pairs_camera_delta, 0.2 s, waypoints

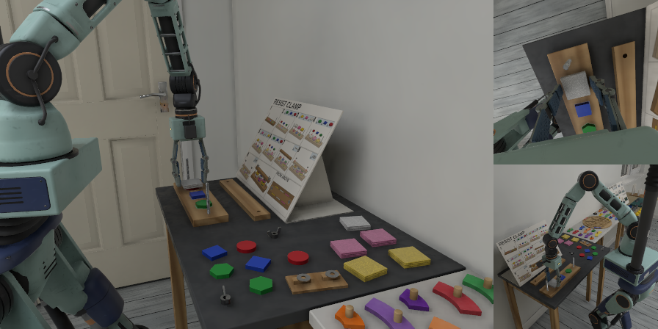R -167 39 1138, 3 96 27, 94 -12 31, 65. Base. Camera 386, -3 -96 -26

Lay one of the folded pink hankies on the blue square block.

position x=+0 y=-4 z=-1 rotation rx=+0.0 ry=+0.3 rz=+0.0 | base forward=+0 left=+0 turn_left=+0.0
